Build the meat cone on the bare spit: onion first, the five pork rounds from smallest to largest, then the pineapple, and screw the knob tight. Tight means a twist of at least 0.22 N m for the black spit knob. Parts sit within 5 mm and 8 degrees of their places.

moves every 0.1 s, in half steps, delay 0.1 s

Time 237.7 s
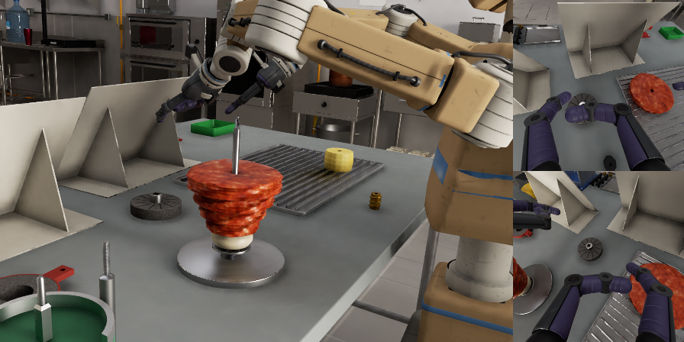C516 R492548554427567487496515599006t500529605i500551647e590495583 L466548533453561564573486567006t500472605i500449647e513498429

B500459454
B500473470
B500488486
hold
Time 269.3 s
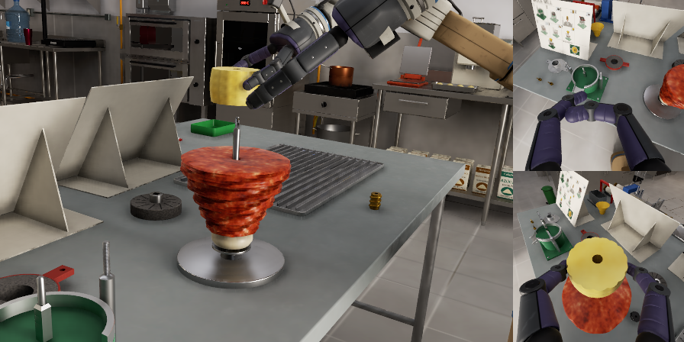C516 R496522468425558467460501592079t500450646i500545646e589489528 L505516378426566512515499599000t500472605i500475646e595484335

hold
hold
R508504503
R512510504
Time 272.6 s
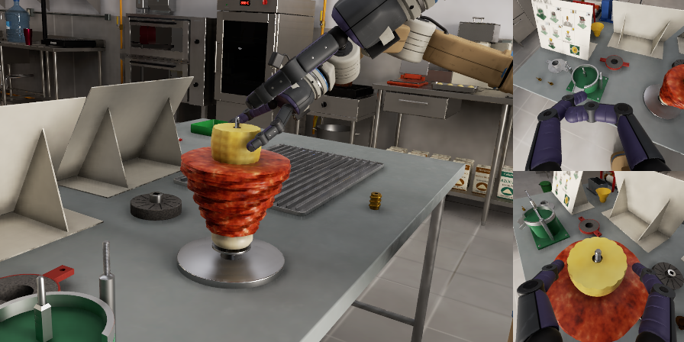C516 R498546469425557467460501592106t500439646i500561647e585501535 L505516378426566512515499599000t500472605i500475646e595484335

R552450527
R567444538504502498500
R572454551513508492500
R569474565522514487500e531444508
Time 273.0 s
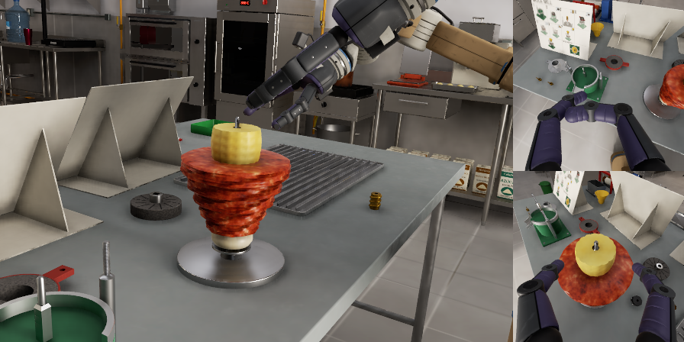C516 R509537476425558469461499592106t500438646i500561647e590495543 L505516378426566512515499599000t500471605i500475646e595484335

R567494578530518480500e528444496
R562506587532520474500e527446488
R561510589530520470500e530442483
R564512591527520468500e537440480
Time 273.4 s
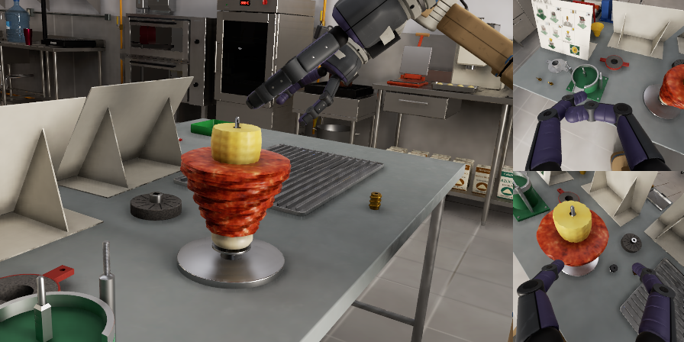C516 R523537493432573492472484595106t500438646i500561647e597483544 L505516378426566512515499599000t500472605i500475646e595484335

R567512591524520465500e540442483
R571512586518518463500e541450486
R573514583513516462500e535464496
R577516581508514463500e529482512
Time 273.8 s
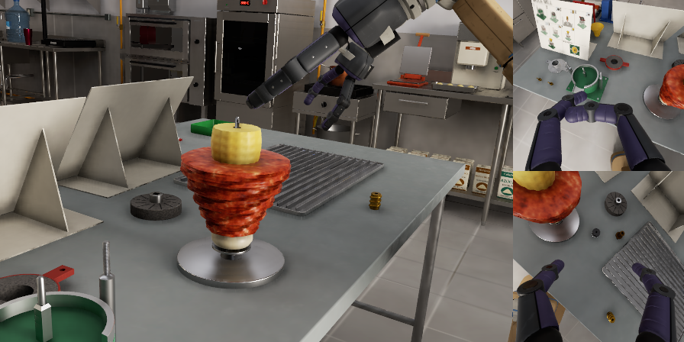C516 R538540512452587511479476595106t500438646i500561647e606471543 L505516378426566512515499599000t500471605i500475646e595484335

R578514579502514464500e528488519
R582516577498514463500e530494530
R584518571491512466500e529504542
R585518567488510469500e529514552
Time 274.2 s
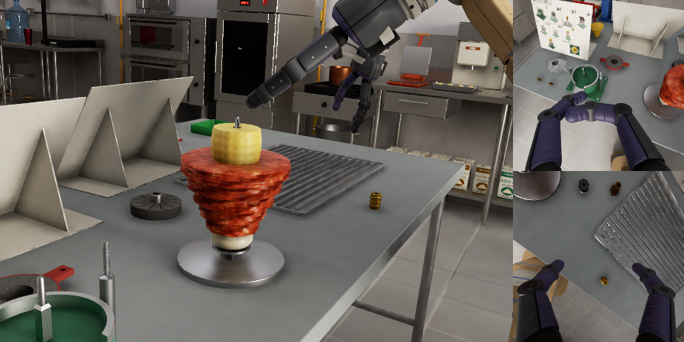C516 R555545529477596515483481597106t500438646i500561647e614468549 L505516378426566512515499599000t500472605i500475646e595484336

R583518563486510472500e532522557
R573516550484508478500e532522551
R555512534486506485500
R533506520494504491500
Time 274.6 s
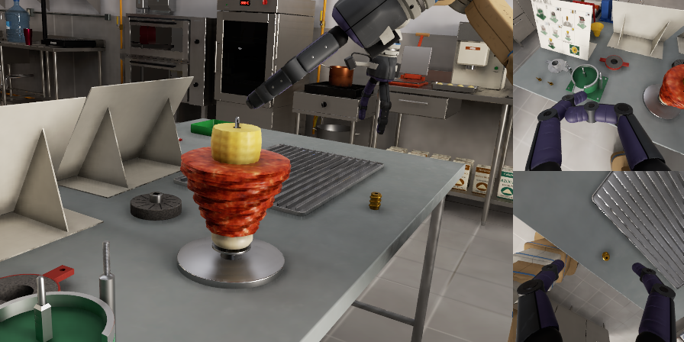C516 R572549540495600505486495599106t500438646i500561647e622472561 L505516378426566512515499599000t500471605i500475646e595484336

R515500506498502496500
R504498501
R503498500
hold
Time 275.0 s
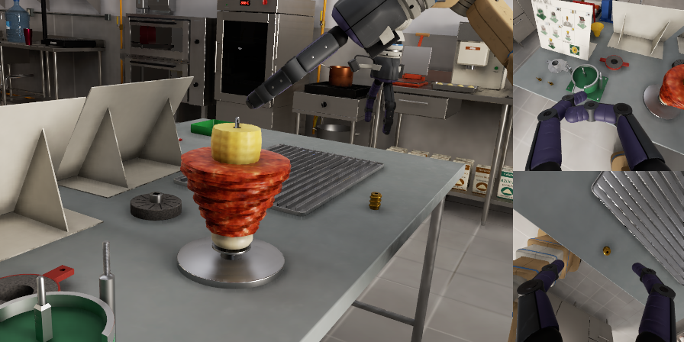C516 R574550542497600503487497599106t500438646i500561647e625474565 L505516378426566512515499599000t500471605i500475646e594484336

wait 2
R502498497
hold
R501498498
hold
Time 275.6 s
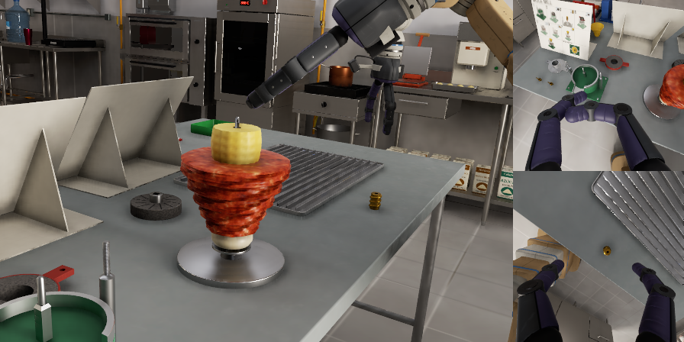C516 R574550542498600503487497599106t500438646i500561647e624474564 L505516378426566512515499599000t500471605i500475646e594484336

hold
hold
B503499505
B510497514
B518494523
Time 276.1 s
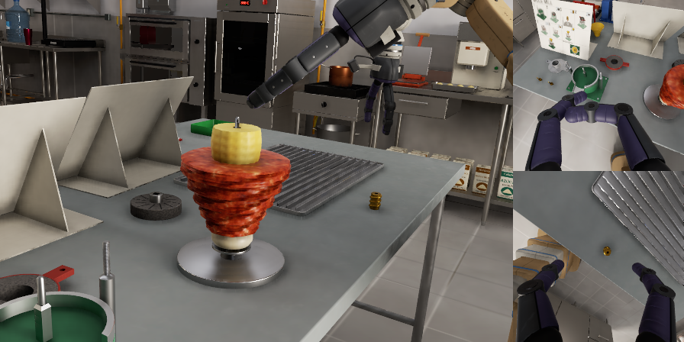C516 R573550541497600503487497599106t500438646i500561647e623474564 L505516378425566511514499599000t500471605i500475646e595484335

B525492532
B531490541
B536489547
B540488553
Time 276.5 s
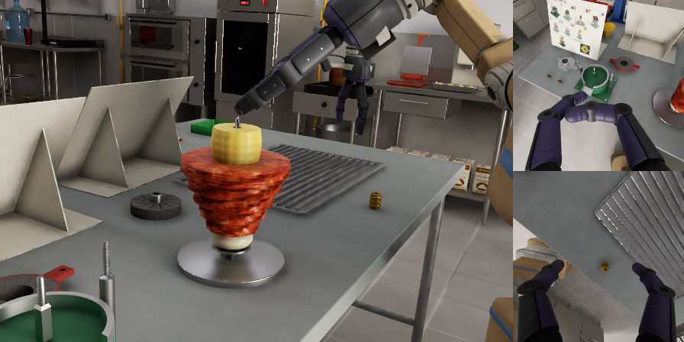C516 R554550537497600502478497597106t500438646i500561647e602474564 L501516368425566504505499600000t500471605i500475646e595484335

R503496500 B542487555
B542487556
B541488554
B539488551
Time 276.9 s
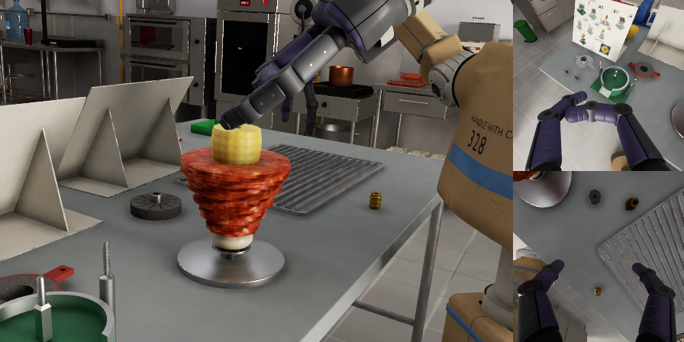C516 R523550526497600502462497592106t500438646i500561647e566474561 L499516350425566492489500599000t500472605i500475646e597484332

B534489544
B528491537
B522493530
B515495519
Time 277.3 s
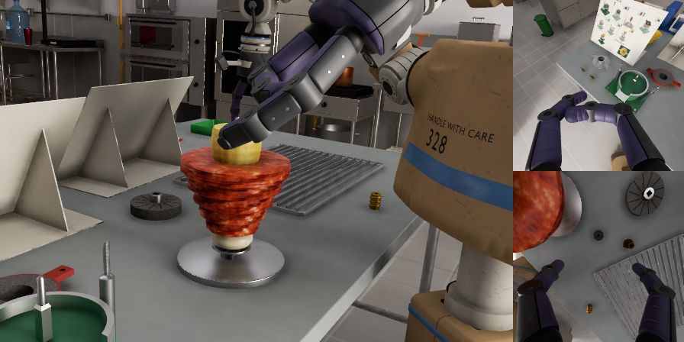C516 R498550513497600501450497586106t500438646i500561647e536474553 L499516335427566482475499597000t500471605i500475646e598484331

B507498509
hold
hold
hold
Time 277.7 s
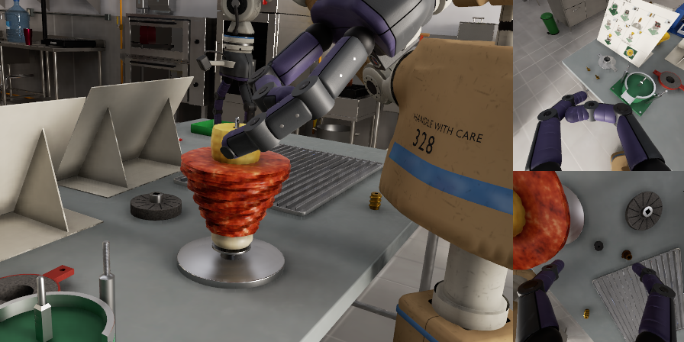C516 R493550508497600501446497584106t500438646i500561647e529474551 L499516331428566479472499596000t500472605i500475646e599484330

hold
hold
hold
hold
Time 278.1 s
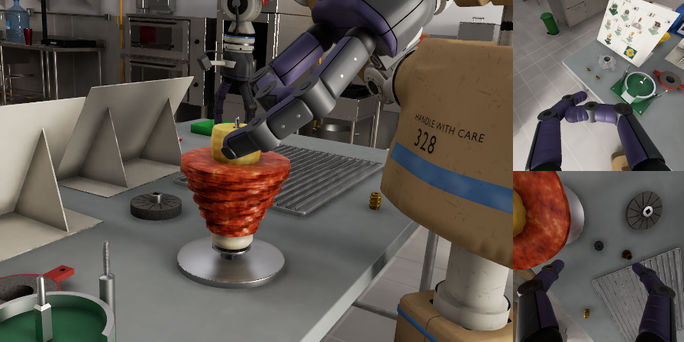C516 R492550508497600501446497584106t500438646i500561647e528474550 L499516331428566479472499596000t500471605i500475646e599484330

hold
hold
R503512502t500504500i500497500
R505530506t500512500i500488500
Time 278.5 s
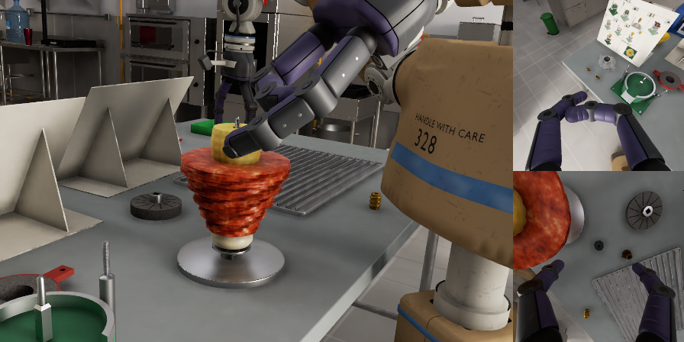C516 R493550509497600501446497584106t500438646i500561647e529474550 L499516331428566479472499596000t500471605i500475646e599484330

R507558510498502499500i500488500
R510582513t500508500i500488500
R510596513500500497500t500504500i500488500
R509604512500500497500t500504500i500488500
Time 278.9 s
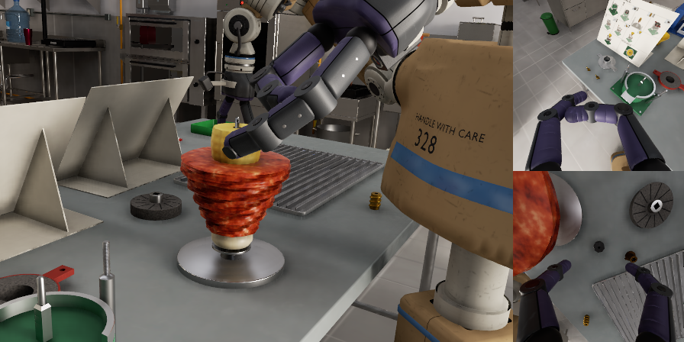C516 R494562510498600501447498585082t500450646i500549647e525480554 L499516331428566479472499596000t500471605i500475646e599484330

R506600509498502499500t500505500i500489500
R507592508497502500500t500508500i500495500e470568510
R505566504497502500500t500508500i500496500e477560510
R505542504t500505500e485540504
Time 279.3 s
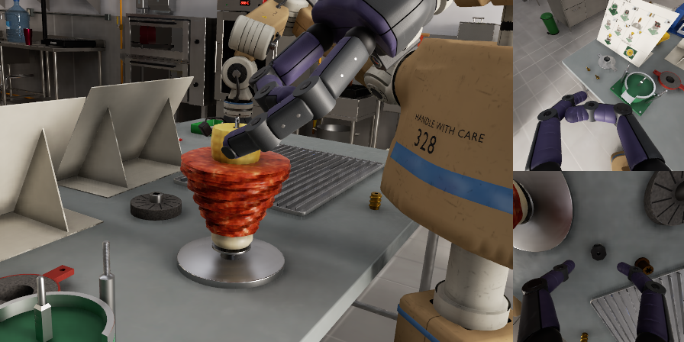C516 R495584512500600501448499585063t500457646i500536647e518493556 L499516331428566479472499596000t500471605i500475646e599484330

R503516502t500506499i500487498
Rt500504500i500499500
R503498500t500510499i500489498
Rt500501500i500505501
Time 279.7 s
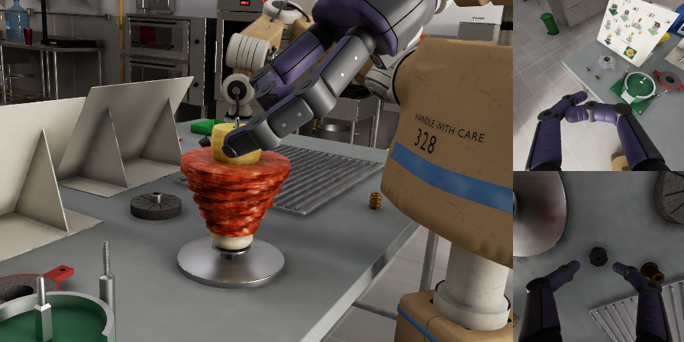C516 R495590513500600500449500586048t500464646i500529646e517498557 L499516331428566479472499596000t500472605i500475646e599484330

hold
hold
hold
R502498501500494500500
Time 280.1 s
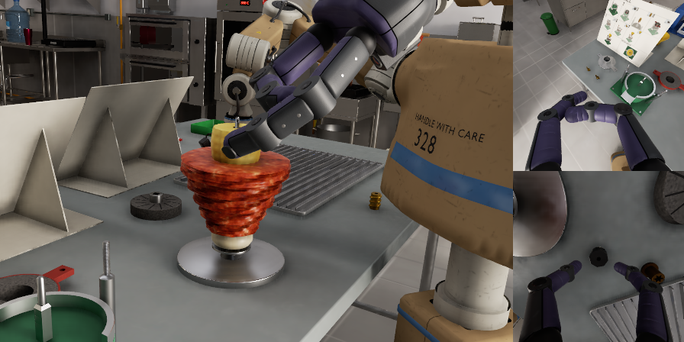C516 R495590513500600500449500586050t500466646i500533647e516498557 L499516331428566479472499596000t500471605i500475646e599484330

R502502501500488500500
R503506500500482500500
R503510500500476500500
R500514500500476500500
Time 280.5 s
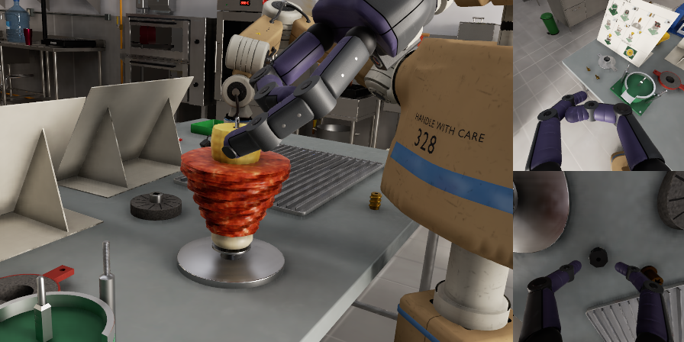C516 R495591513500600500442500581052t500466646i500534647e516499557 L499516331428566479472499596000t500472605i500475646e599484330

R500518500500480500500e491520498
R503526500500486500500e490526497
R503530500
R502522501500498500500
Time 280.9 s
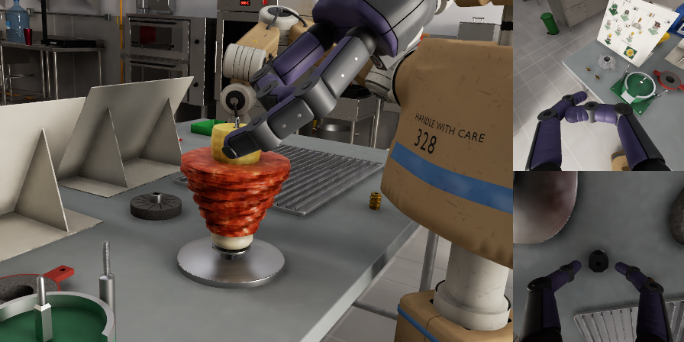C516 R495596512500600500430500571052t500466646i500534647e515502556 L499516331428566479472499596000t500471605i500475646e599484330

R502514501
hold
R503500500
hold
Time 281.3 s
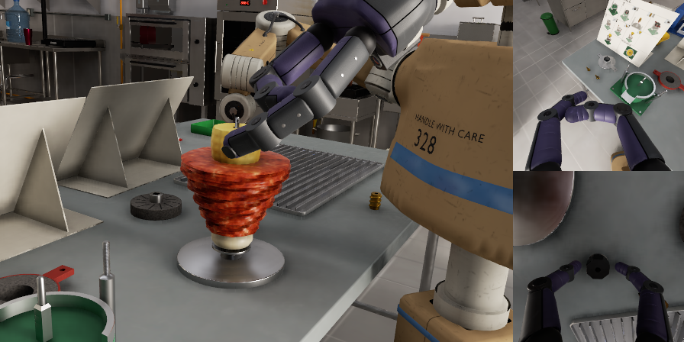C516 R495600513500600500429500571052t500466646i500534647e514504556 L499516331428566479472499596000t500471605i500475646e599484331

hold
Rt500506500i500494500
Rt500512500i500488500
Rt500512500i500488500
Rt500503499i500494498
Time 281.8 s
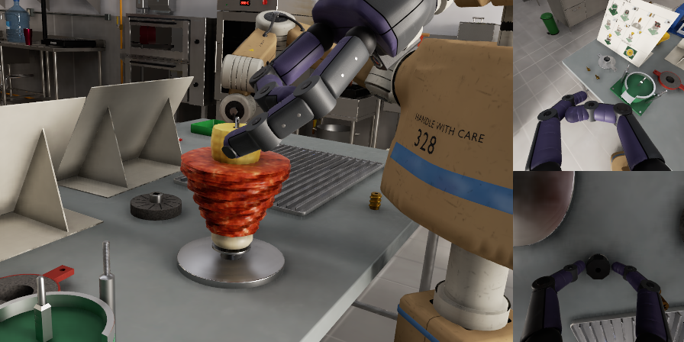C516 R495600512500600500429500571036t500474646i500526647e514505556 L499516331428566479472499596000t500472605i500475646e599484331

Rt500512496i500480493
Rt500523490i500466484
Rt500529487i500460479
Rt500529487
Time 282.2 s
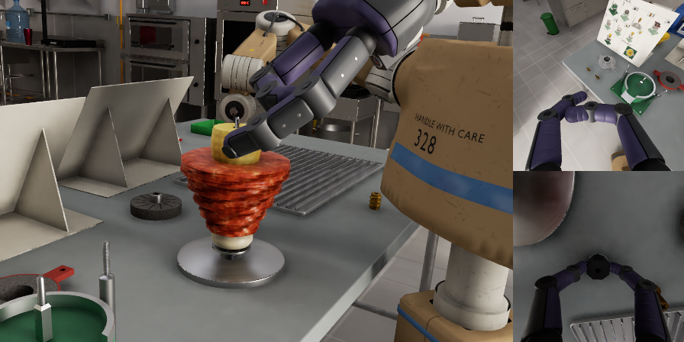C516 R495600512500600500429500571029t500476645i500522646e514505556 L499516331428566479472499596000t500471605i500475646e599484331

hold
Ri500460479
R503494500
R503486500
R503474500
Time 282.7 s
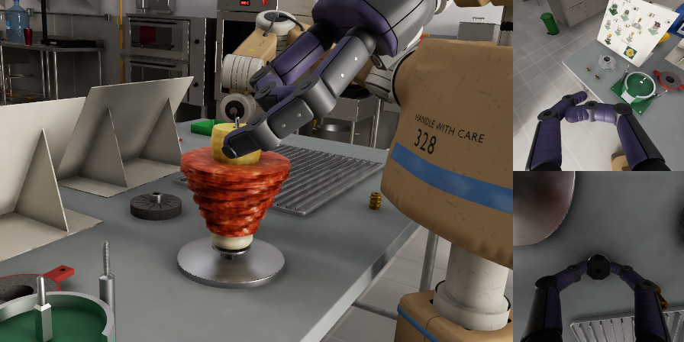C516 R495600512500600500429500571028t500477645i500522646e514504556 L499516331428566479472499596000t500471605i500475646e599484331

R501452498
R501430496
R503412490500498500500
R504400485500496500500e516446489
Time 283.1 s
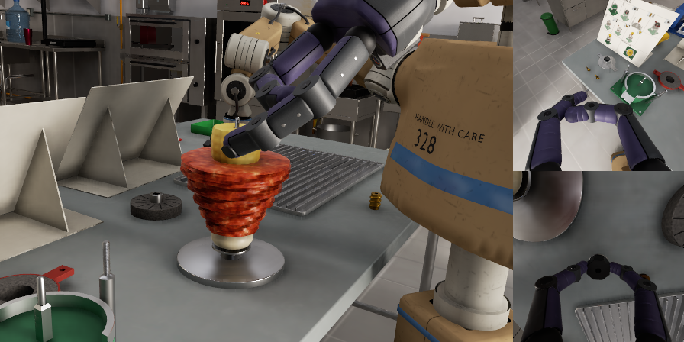C516 R495588512500600500429500571028t500477645i500522646e516500557 L499516331428566479472500596000t500472605i500475646e599484330

R503392480501494498500e519428474
R502388474501492498500e524418465
R502394471501492498500e527422460
R503392470501492498500e532422454
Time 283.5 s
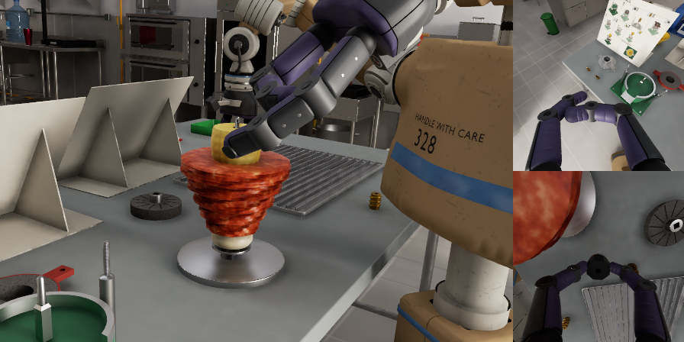C516 R495565507500600500426500567028t500477645i500522646e521486554 L499516331428566479472499596000t500471605i500475646e599484330

R504392468500494500500e536426449
R505398464500494500500e534436445
R506398455500492500500e536436432
R508406449501492498500e538442423
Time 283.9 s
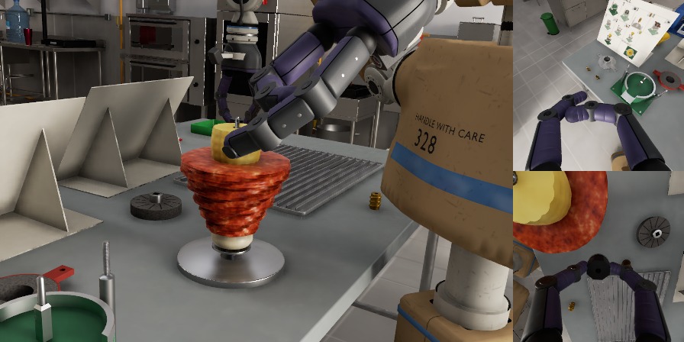C516 R495542499500600500422500563028t500477645i500522646e529470544 L499516331428566479472500596000t500472605i500475646e599484330

R514422438500494500500e537450418
R519440429500494500500e531464418
R520462430500494500500
R521478436498494499500
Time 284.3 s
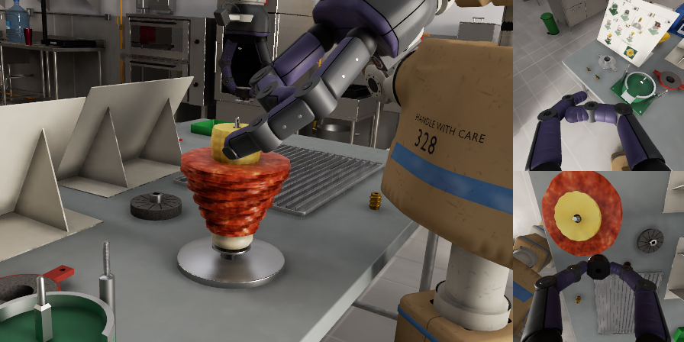C516 R498527485500600500419500559028t500477645i500522646e538459528 L499516331428566479472499596000t500471605i500475646e599484331

R516492455
R509498474
R506498489
hold
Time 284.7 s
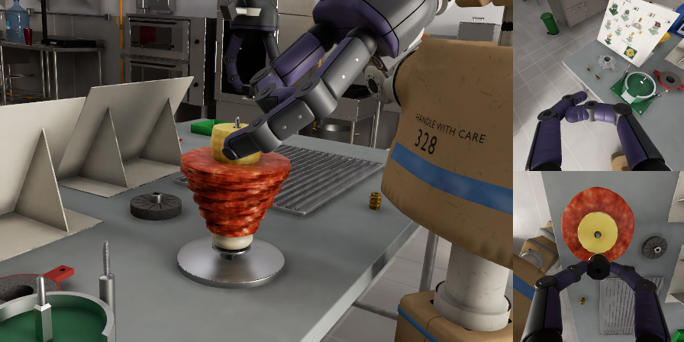C516 R501526476500600500418500557028t500477645i500522646e538458520 L499516331428566479472499596000t500472605i500475646e599484331

hold
hold
R502500504500498500500
hold
R498500499
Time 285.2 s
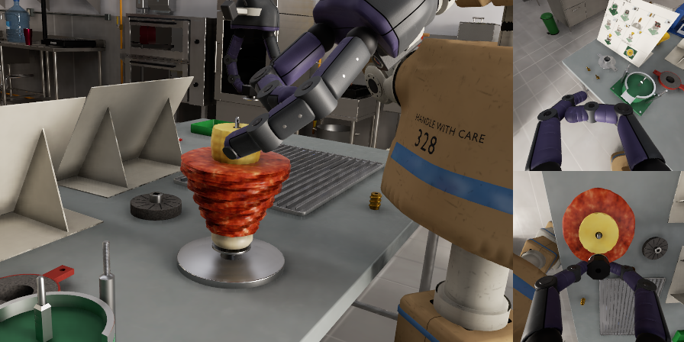C516 R501526475500600500418500557028t500477645i500522646e538458520 L499516331428566479472499596000t500471605i500475646e599484331

R494500491
R489506482
R480510470
R478512469
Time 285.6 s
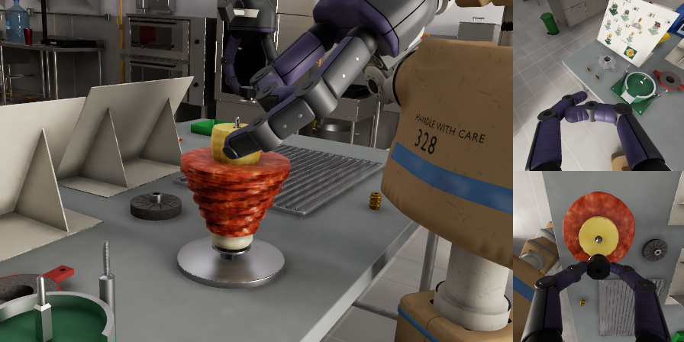C516 R500527473501600500418501557028t500477645i500522646e537458517 L499516331428566479472499596000t500471605i500475646e599484331

R484512475
R492512487
R497510498
R500508503
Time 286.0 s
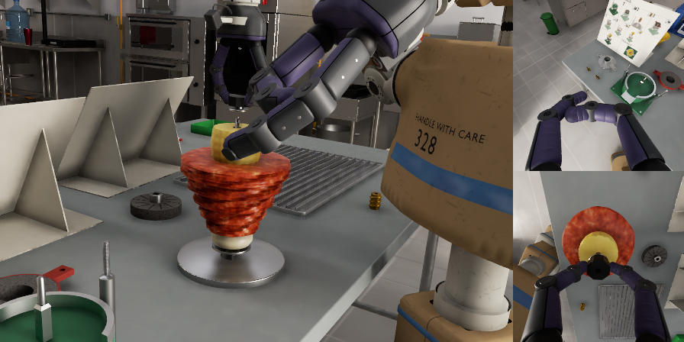C516 R496530467501600500418500557028t500477645i500522646e535461510 L499516331428566479472499596000t500472605i500475646e599484331

R503508502
R503510502
R502510504
R502508504
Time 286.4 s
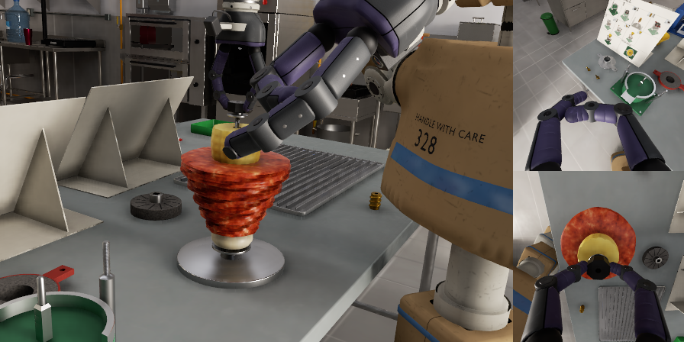C516 R495532467500600500418500557028t500477645i500522646e533462511 L499516331428566479472499596000t500471605i500475646e599484331

R502508504
R503508502
R503508502
R500508503
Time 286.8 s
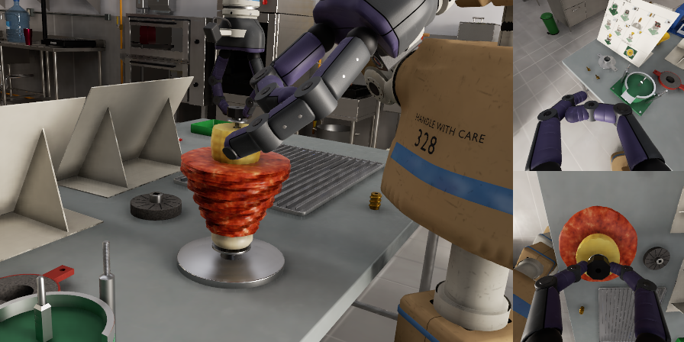C516 R495535467500600500418500557028t500477645i500522646e532463512 L499516331428566479472499596000t500472605i500475646e599484330

R500504503
R502502504
hold
hold
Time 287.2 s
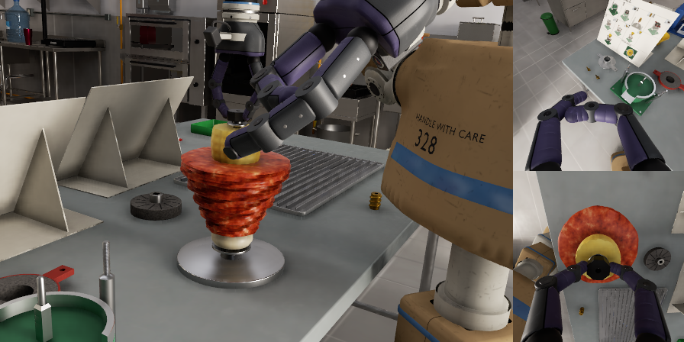C516 R495536467500600500418500557028t500477645i500522646e531463513 L499516331428566479472499596000t500471605i500475646e599484331

R502500504500502500500
R502500504500504500500
R502502504500506500500
R502502504500512500500i500461480
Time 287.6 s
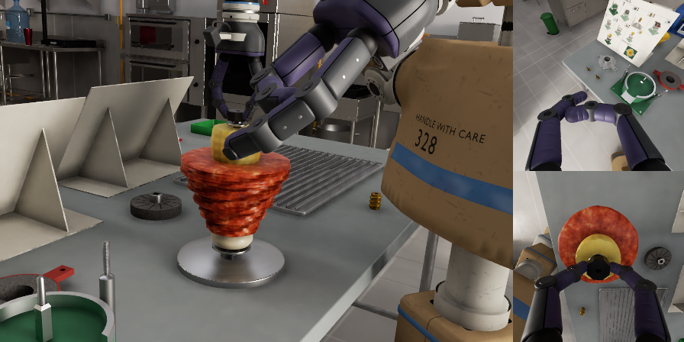C516 R495536467500600500418500558028t500477645i500522646e531463513 L499516331428566479472499596000t500471605i500475646e599484331

R502500504500546500500
R502500504500582500500e492506494
R503502502500598500500
R503502502502602501500e495504494
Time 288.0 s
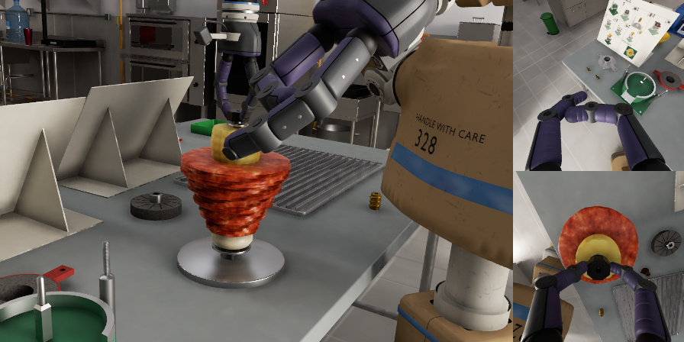C516 R495536467501600500443501582028t500477645i500522646e530464513 L499516331428566479472499596000t500471605i500475646e599484331

R503500502500602500500e500500493
R504502501500604500500e499500494
R503502500500604500500e498502493
R504500498500602500500e498502493
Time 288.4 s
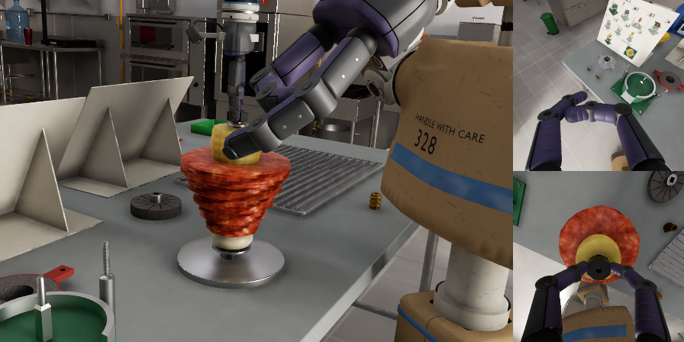C516 R495536468500600500525500597028t500478645i500523646e530464513 L499516331428566479472499596000t500471605i500475646e599484330

R504502498500604500500t500526488i500461480
R504502498500606500500e496504495
R502500497500604500500t500525489i500461481e502498494
R504500495500604500500e498502493
